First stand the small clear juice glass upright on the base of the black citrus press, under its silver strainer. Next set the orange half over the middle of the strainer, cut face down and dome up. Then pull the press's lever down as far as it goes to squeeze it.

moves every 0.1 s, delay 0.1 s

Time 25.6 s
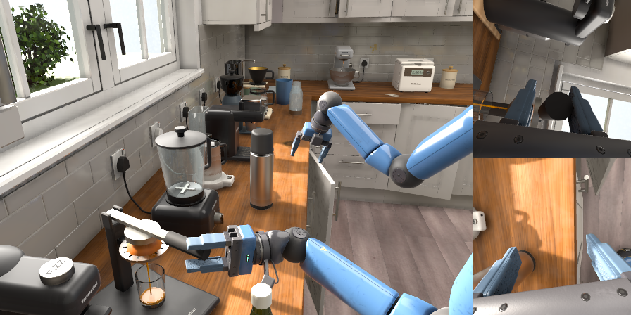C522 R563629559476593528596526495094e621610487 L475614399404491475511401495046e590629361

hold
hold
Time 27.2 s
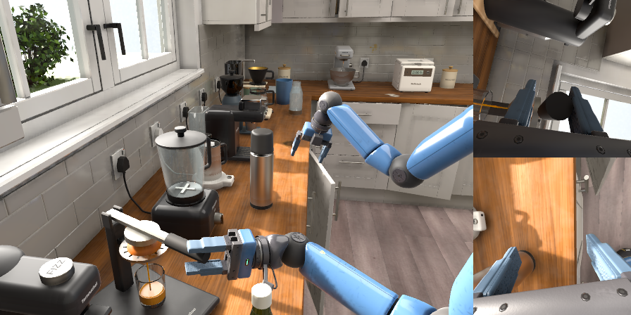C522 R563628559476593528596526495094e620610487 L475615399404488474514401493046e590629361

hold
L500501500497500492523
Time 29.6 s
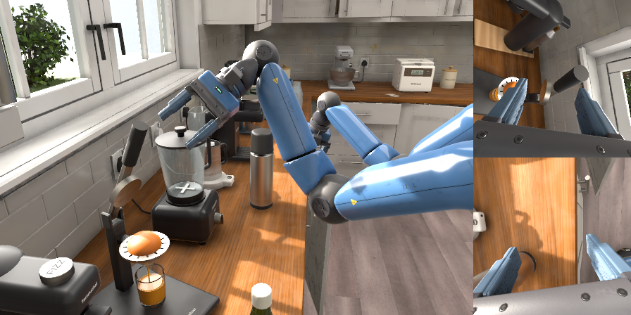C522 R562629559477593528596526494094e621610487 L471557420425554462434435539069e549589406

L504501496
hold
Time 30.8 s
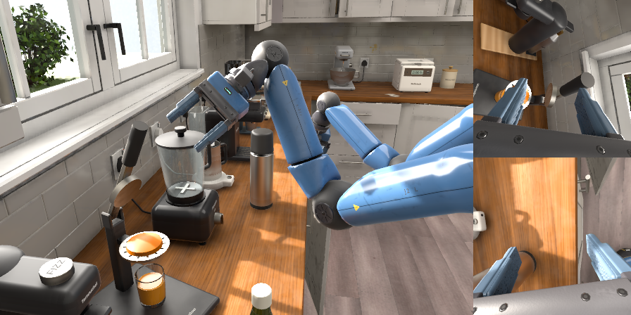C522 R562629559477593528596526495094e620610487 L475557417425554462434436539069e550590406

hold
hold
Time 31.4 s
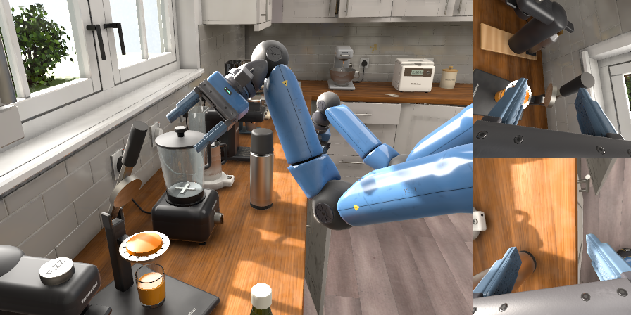C522 R562629559477593528596526495094e620610487 L475557417425554462434436539069e550590406

done
